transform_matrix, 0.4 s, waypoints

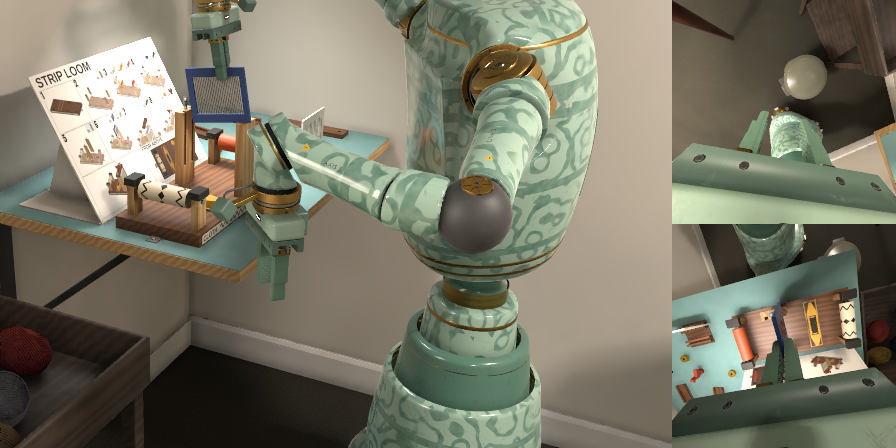R 475 -263 273, -15 9 -98, 51 86 0, 4. L 431 325 125, 0 0 -100, 26 -97 0, 43. Base. Camera 568 1489 741, -17 -90 -40, -98 16 7
right matrix: -0.846 0.511 -0.154 0.475 0.503 0.859 0.091 -0.263 0.179 -0.001 -0.984 0.273; gripper: 0.004
left matrix: 0.967 0.255 0.004 0.431 0.255 -0.967 -0.004 0.325 0.003 0.005 -1.000 0.125; gripper: 0.043
base: 0.000 0.000 0.000

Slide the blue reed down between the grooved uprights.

right matrix: -0.846 0.512 -0.150 0.477 0.505 0.859 0.087 -0.264 0.173 -0.002 -0.985 0.274; gripper: 0.000
left matrix: 0.967 0.255 0.003 0.431 0.255 -0.967 -0.004 0.325 0.002 0.005 -1.000 0.124
